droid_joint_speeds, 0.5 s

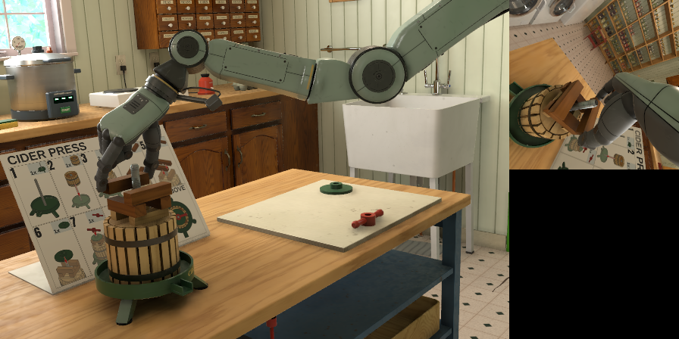R joints 23 48 58 17 -67 -58, 832 -264 230, 17 -34 -93, 89 45 0, 58, tips 20 3 149, 19 106 150, 8 54 76, -13 51 67. Torso joints 703. Base. Camera 967 839 482, -33 -92 -23, -94 35 -5

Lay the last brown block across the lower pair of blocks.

[0.00, -0.04, 0.00, 0.02, 0.04, 0.01, 0.62, 0.000, 0.000, 0.000, 0.000, 0.000, 0.000, 0.000, 0.000, 0.000, 0.000, 0.000, 0.000, 0.000, 0.000, 0.000, 0.000]
